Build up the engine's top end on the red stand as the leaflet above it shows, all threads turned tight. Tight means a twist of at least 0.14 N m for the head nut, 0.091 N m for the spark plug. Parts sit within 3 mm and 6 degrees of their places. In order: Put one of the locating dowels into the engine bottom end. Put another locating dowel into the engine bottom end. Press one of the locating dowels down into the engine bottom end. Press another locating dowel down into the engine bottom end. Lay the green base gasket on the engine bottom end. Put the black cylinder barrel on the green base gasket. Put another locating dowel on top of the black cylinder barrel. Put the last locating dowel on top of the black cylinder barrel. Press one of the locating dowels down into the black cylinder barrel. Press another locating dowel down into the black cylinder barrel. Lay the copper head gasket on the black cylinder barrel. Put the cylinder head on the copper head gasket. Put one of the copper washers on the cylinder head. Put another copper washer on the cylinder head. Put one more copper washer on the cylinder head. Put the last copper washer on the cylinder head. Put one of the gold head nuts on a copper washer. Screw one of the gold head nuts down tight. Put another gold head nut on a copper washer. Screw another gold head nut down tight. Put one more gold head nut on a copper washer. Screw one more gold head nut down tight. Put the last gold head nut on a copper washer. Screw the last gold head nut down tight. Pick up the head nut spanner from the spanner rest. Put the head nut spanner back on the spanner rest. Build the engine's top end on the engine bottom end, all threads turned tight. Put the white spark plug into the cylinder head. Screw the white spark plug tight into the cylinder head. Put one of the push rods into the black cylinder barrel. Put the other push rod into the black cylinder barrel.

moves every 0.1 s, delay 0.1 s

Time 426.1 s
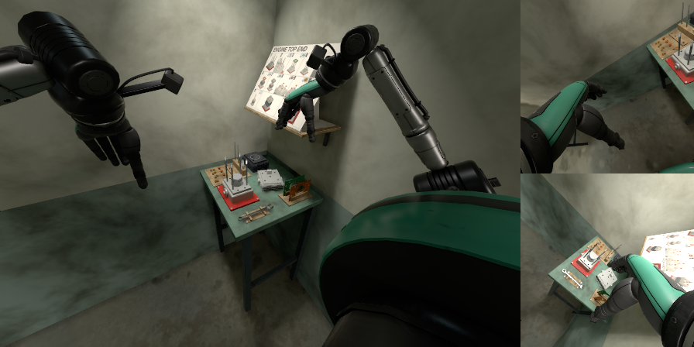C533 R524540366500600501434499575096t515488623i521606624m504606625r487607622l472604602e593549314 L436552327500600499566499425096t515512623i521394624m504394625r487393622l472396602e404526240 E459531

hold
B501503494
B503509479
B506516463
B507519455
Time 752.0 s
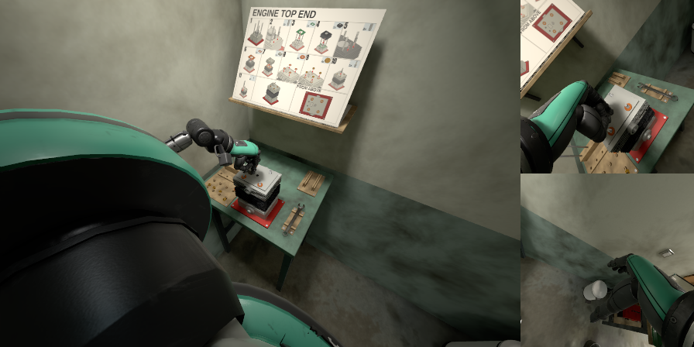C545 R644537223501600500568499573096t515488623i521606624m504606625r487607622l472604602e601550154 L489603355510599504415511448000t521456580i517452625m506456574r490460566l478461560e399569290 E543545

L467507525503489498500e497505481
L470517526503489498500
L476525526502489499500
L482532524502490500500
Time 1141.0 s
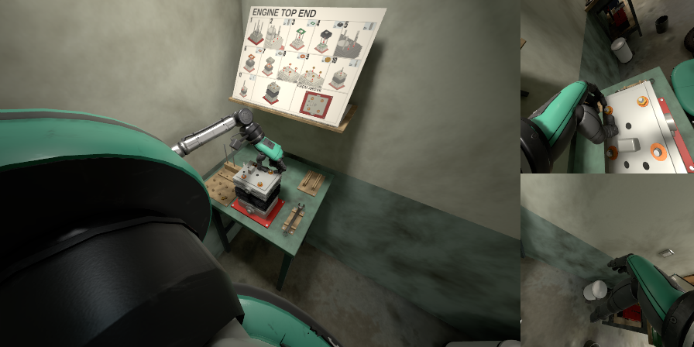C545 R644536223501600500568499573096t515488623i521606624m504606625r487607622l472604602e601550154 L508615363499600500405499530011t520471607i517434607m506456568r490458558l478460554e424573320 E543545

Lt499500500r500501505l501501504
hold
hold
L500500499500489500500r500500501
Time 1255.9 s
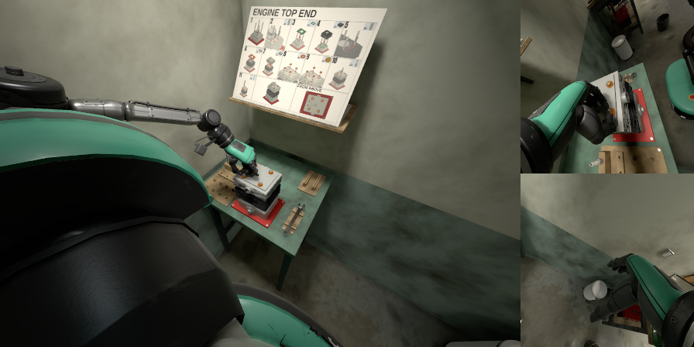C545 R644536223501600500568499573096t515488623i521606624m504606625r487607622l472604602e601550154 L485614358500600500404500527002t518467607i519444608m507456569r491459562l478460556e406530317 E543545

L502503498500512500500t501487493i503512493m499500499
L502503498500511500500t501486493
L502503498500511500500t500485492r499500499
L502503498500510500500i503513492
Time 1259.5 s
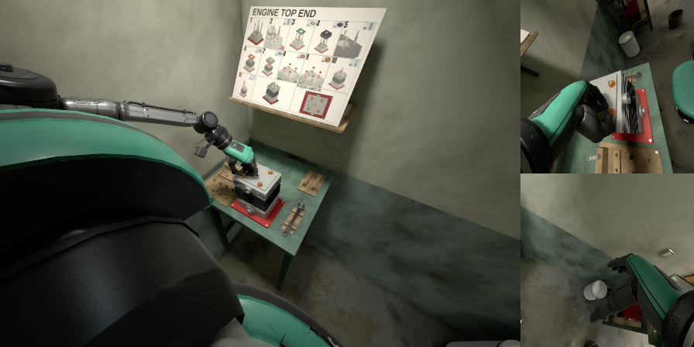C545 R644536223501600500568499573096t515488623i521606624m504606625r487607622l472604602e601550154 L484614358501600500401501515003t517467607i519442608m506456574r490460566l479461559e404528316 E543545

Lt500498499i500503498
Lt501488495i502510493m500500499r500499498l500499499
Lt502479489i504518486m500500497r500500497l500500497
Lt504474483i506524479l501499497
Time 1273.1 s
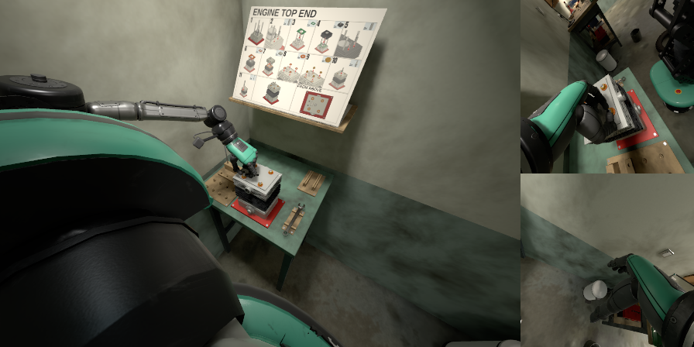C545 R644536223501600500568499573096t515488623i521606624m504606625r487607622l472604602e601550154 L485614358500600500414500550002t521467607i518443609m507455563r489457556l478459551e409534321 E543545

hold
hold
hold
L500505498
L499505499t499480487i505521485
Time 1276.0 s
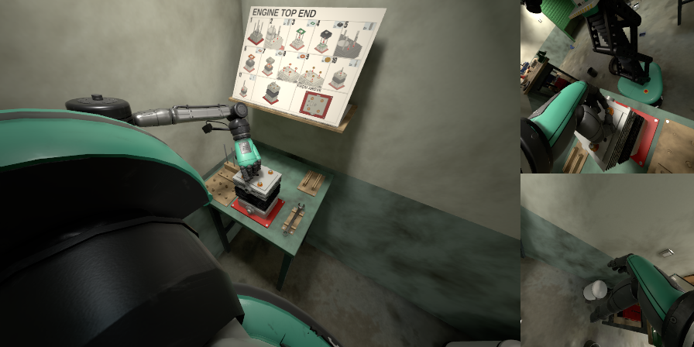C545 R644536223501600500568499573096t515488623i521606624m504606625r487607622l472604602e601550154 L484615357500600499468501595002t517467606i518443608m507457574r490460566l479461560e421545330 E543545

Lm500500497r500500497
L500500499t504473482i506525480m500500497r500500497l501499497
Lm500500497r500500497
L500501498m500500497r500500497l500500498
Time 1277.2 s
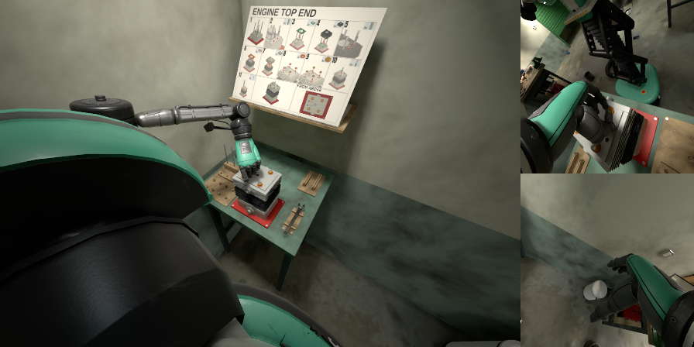C545 R644536223501600500568499573096t515488623i521606624m504606625r487607622l472604602e601550154 L484615357500600500476500597001t519466607i519443609m507456564r490459557l478459552e422546330 E543545

L500501496500508500500m500499499r499499499
L500501496500508500500
L499501496500508500500
L499501496499508501500
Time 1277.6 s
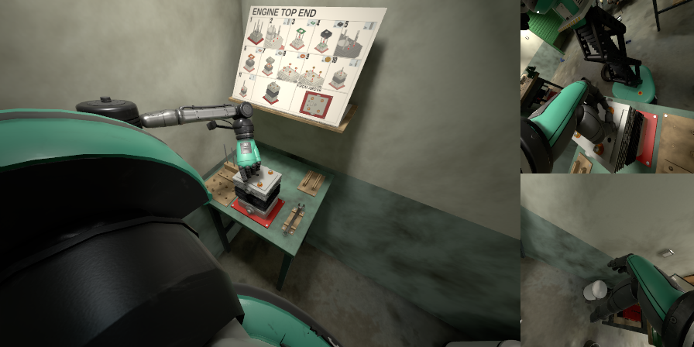C545 R644536223501600500568499573096t515488623i521606624m504606625r487607622l472604602e601550154 L484614357500600500485500599002t519466607i518443609m507455563r490458556l478459551e423547331 E543545

L499501496499508501500e505499503
L499501496500508500500
L498501496500508500500
L498501496500508500500
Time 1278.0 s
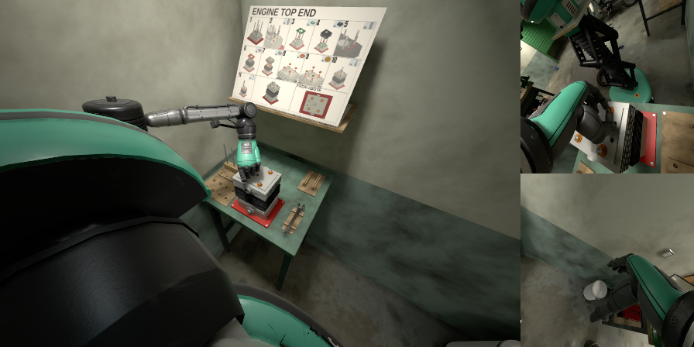C545 R644536223501600500568499573096t515488623i521606624m504606625r487607622l472604602e601550154 L484614357500600499495501600002t520466607i518443609m507455563r490458556l478459551e425547332 E543545

L498501496499508500500i506525478r500499500
L498502496499508500500
L498502496499508500500
L497501496500508501500
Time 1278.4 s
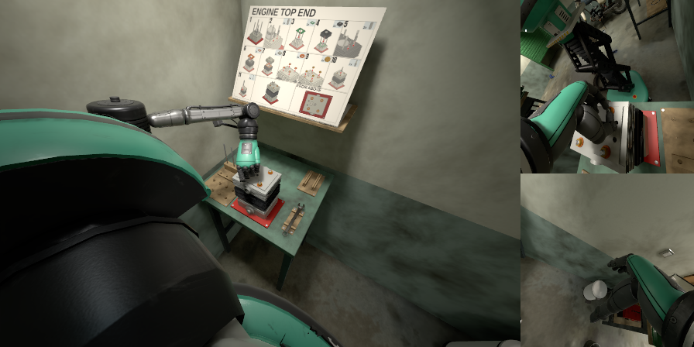C545 R644536223501600500568499573096t515488623i521606624m504606625r487607622l472604602e601550154 L484614356500600499505501600002t521466607i518443609m507455563r490457556l478459551e426547332 E543545

hold
L497501497
hold
hold
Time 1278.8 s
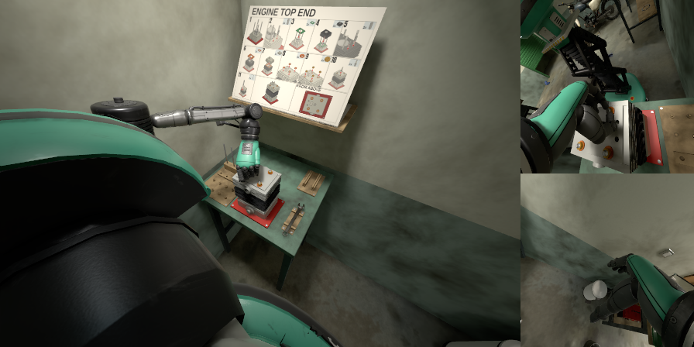C545 R644536223501600500568499573096t515488623i521606624m504606625r487607622l472604602e601550154 L484614356499600499512501599002t521466607i518443609m507455563r490457556l478459551e427548333 E543545

Lt499473481i507525477
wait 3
L496502497
hold
L495501497
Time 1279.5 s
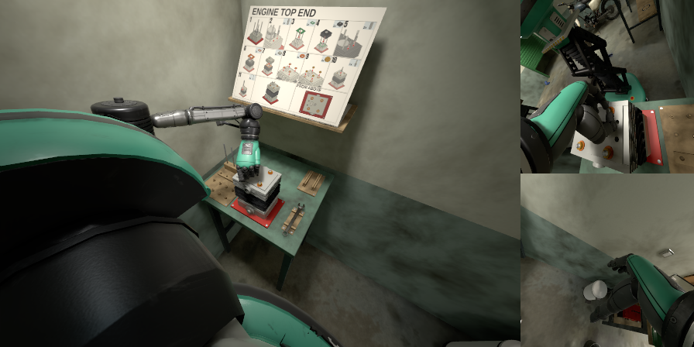C545 R644536223501600500568499573096t515488623i521606624m504606625r487607622l472604602e601550154 L484614356500600499512501599002t521466607i518443609m507455563r490457556l478459551e427548333 E543545

hold
L494502497
Lt498474481
L493502497
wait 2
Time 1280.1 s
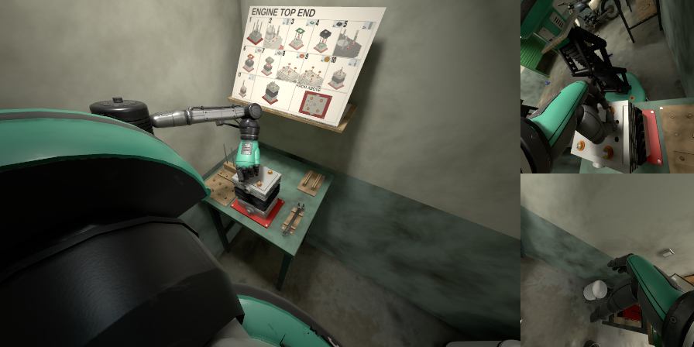C545 R644537223501600500568499573096t515488623i521606624m504606625r487607622l472604602e600550154 L484614356500600500512501599002t520466607i518443609m507455563r490457556l478459551e427548333 E543545

L493502497i507526476
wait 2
L493502498499502500500
L493502498
L493502498500503500500
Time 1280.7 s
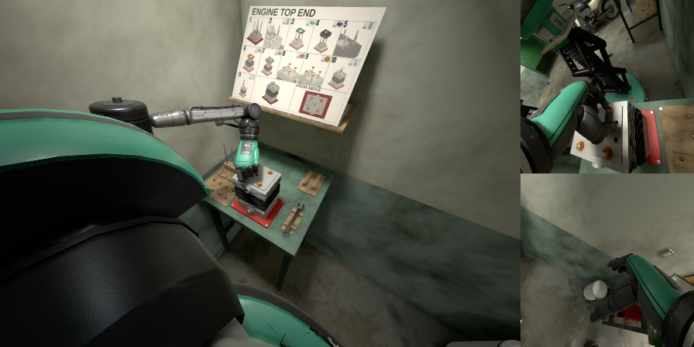C545 R644537223501600500568499573096t515488623i521606624m504606625r487607622l472604602e600550154 L483614356500600499512501599002t519466607i518443609m507455563r490457556l478459551e427548333 E543545

L492502498
L492502498500503501500
L492502498
L492502498500503500500
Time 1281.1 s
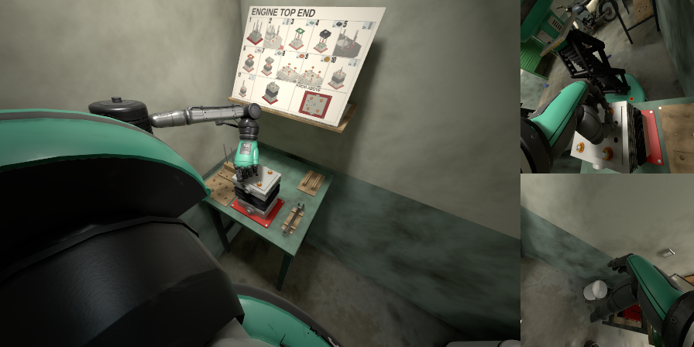C545 R644537223501600500568499573096t515488623i521606624m504606625r487607622l472604602e600550154 L483614357500600499515501599002t518466608i518443609m507455563r490457556l478459551e426547333 E543545

L492502498500503500500
L492502498
L492502499499502501500
hold
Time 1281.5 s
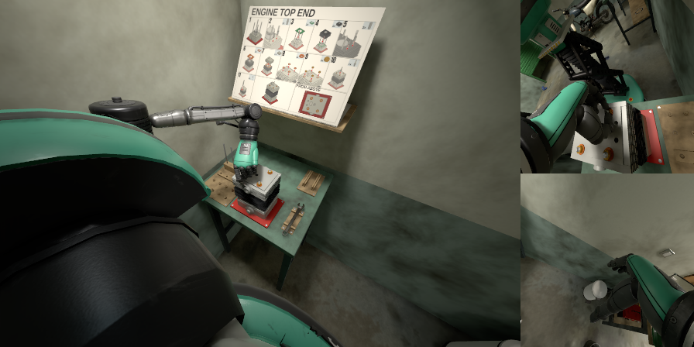C545 R644537223501600500568499573096t515488623i521606624m504606625r487607622l472604602e600550154 L483614357500600500518500598003t517467608i518443609m507455563r490457556l478459551e426547333 E543545

hold
L492502498500501500500
hold
hold
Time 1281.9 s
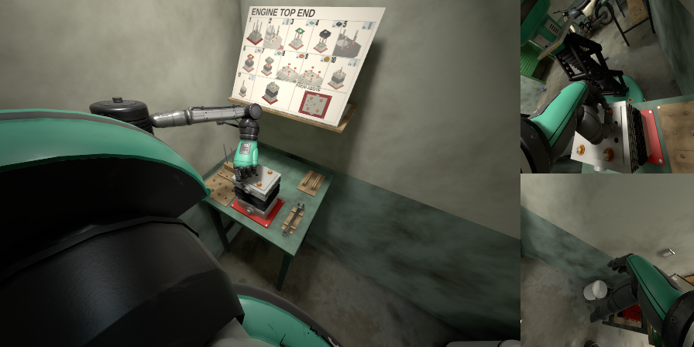C545 R644537223501600500568499573096t515488623i521606624m504606625r487607622l472604602e600550154 L482614357500600499519500598003t516467608i518443609m507455563r490457556l478459551e426548333 E543545

L495502499
L497501499
L498501499
L500500500500500500500t501479487i505522483
Lt500492496i502509495
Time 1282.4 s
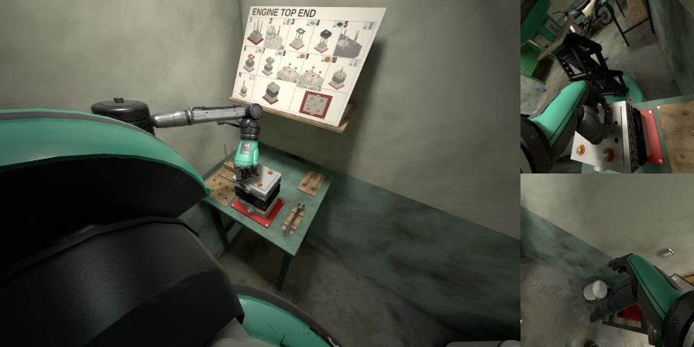C545 R644536223501600500568499573096t515488623i521606624m504606625r487607622l472604602e601550154 L483614357500600499519501598003t516467608i518442609m507455563r490457556l478459551e428548333 E543545

Lt500501500i500499500
Lt500501500
Lt500502500i499497500
Lt500503500
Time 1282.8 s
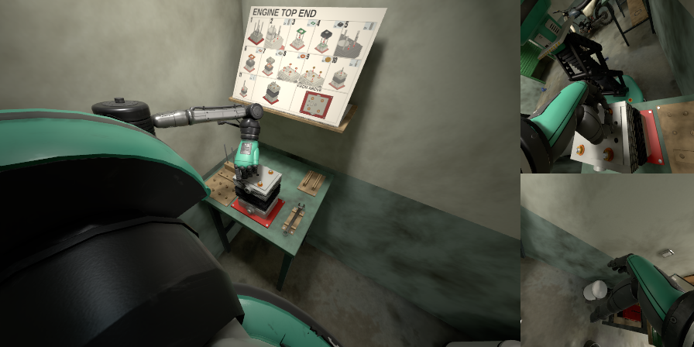C545 R644536223501600500568499573096t515488623i521606624m504606625r487607622l472604602e601550154 L483614357500600499519501598004t517468608i518442609m507455563r490457556l478459551e428548333 E543545

Lt500506501i499494500m500501502r500501501l500501501
Lt500504499i499495499m500501506r500500503l501502503
Lt501500499m500502507r500502506l501502505
Li500499499m500501507r500501503l500500504
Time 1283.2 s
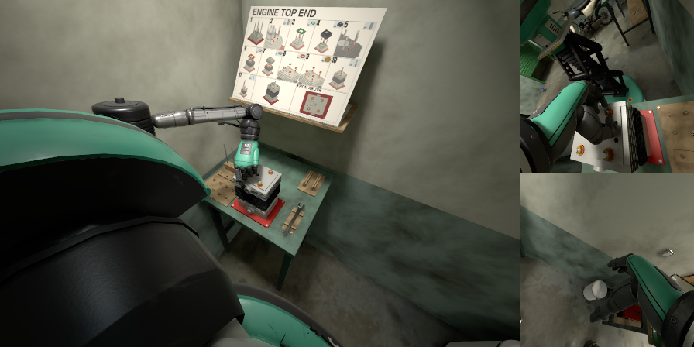C545 R644536223501600500568499573096t515488623i521606624m504606625r487607622l472604602e601550154 L483614357500600499519501598012t517473607i517436609m507456567r490458558l478460553e428548333 E543545

L500500500t501498499m500500505r500503504l500500502
L501501500m500499504r500502503l500500502
L502501501r500501503
L502501501r500500502l501500502
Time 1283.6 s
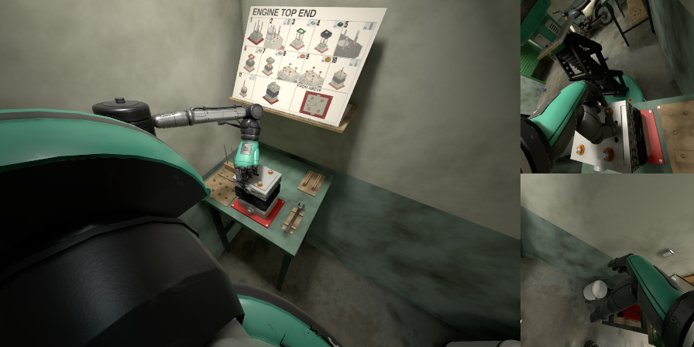C545 R644536223501600500568499573096t515488623i521606624m504606625r487607622l472604602e601550154 L484614357500600499519501598010t518471606i517435608m507456573r490461564l478461557e428548333 E543545

hold
Lr500499501l501500502
Lr500499501
Ll500500501
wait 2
R500497500 L500497500
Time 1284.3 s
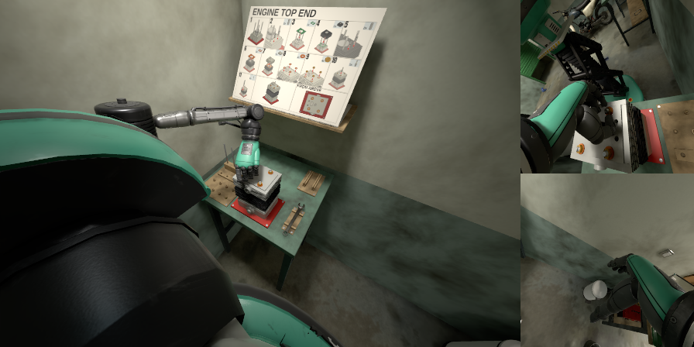C545 R644536223501600500568499573096t515488623i521606624m504606625r487607622l472604602e601550154 L484615357500600499519501598010t518471606i517435608m507456574r490460566l479461560e429548334 E543545

R500490500e502495504 L500490500e501502497
R500482500e502489507 L500482500e501500495
R500476500e502484508 L499478500e502495494
R499480500e501485506 L499480499e503495495
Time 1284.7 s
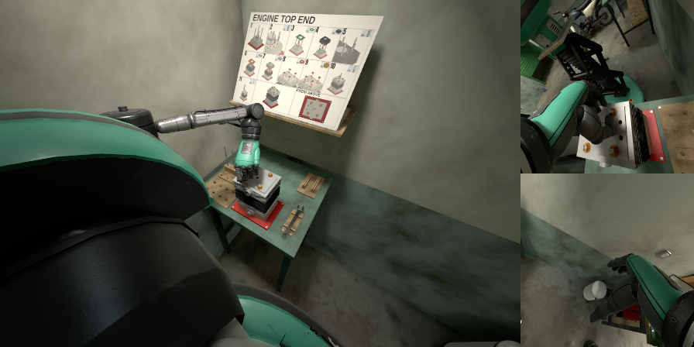C545 R644536223501600501568499573096t515488623i521606624m504606625r487607622l472604602e602552155 L484614357500600499519501598010t518471606i517435608m507456574r490460566l479461560e429553333 E543545

R500486500e501490505 L500486499e502501495
Re501498504 Le503507497
hold
hold
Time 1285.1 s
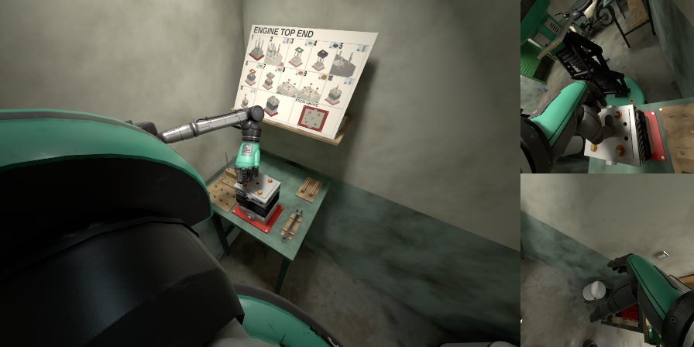C545 R644537223501600500568499573096t515488623i521606624m504606625r487607622l472604602e603553158 L485615358500600499519501598010t518471606i517435608m507456574r490460566l479461560e430559331 E543545

hold
R499499500 L499499500
B498499500
B490496500
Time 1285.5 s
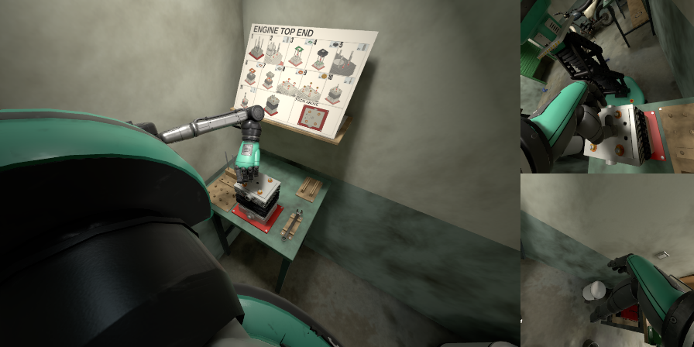C545 R644537224501600500568499573096t515488623i521606624m504606625r487607622l472604602e603553158 L485615358500600499519501598010t518471606i517435608m507456574r490460566l479461560e430559331 E543545

B478491500
B467486500
B462483500
B464484500
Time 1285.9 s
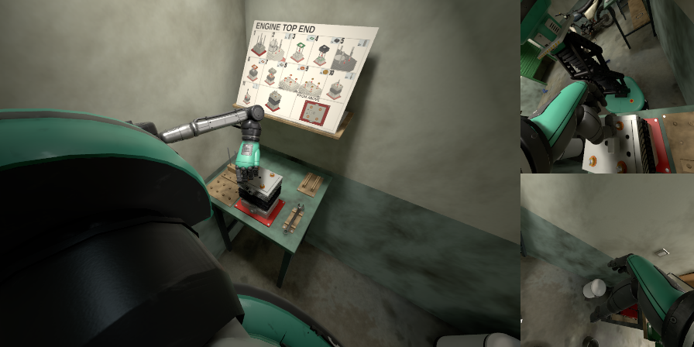C545 R644537223501600500568500573096t515488623i521606624m504606625r487607622l472604602e603553158 L484616357500600499519501598010t518471606i517435608m507456574r490460566l479461560e430559331 E543545

L500498497500501500500 B473488500
B487494500
L503504509 B503494500
B517488500
